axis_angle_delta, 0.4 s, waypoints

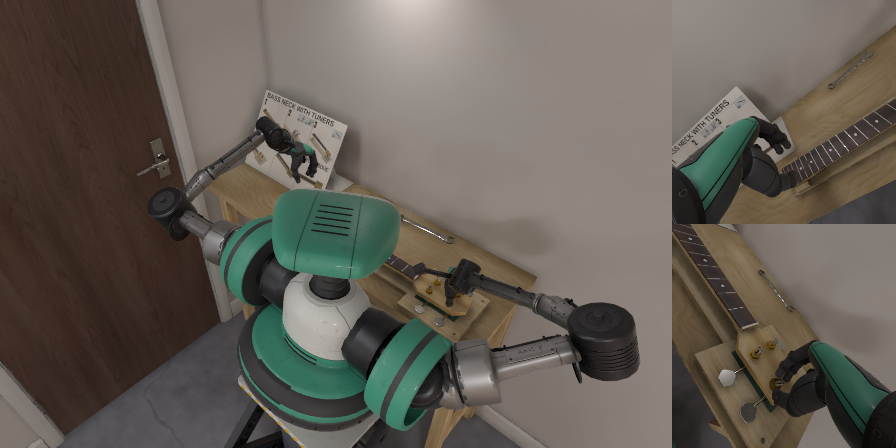R 423 -81 937, -1 0 -100, 91 42 -1, 17, tips 15 31 124, 23 63 126, 6 63 125, -10 40 65, -22 39 57. L 417 462 1081, -1 0 -100, -100 1 1, 33, tips 15 -23 124, 23 -71 125, 6 -71 125, -10 -40 66, -21 -39 60. Base. Camera -370 -400 1890, 56 51 -65, 68 -73 0

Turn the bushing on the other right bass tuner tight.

right position: 0.3 -0.1 0.0; rotation: 0.02 -0.01 1.00 32.9; gripper: 1.7; thumb: 0.0 0.0 0.0; index: 0.0 0.0 0.0; middle: 0.0 -0.1 0.0; ring: 0.0 0.0 0.1; little: 0.0 0.0 0.2
left position: 0.0 0.1 -0.1; rotation: -0.07 0.07 -1.00 0.5; gripper: 3.4; thumb: 0.0 0.1 0.0; index: 0.0 0.0 -0.1; middle: 0.0 0.0 0.0; ring: 0.0 0.0 0.0; little: 0.0 0.0 0.0
base: 0.0 0.1 0.0
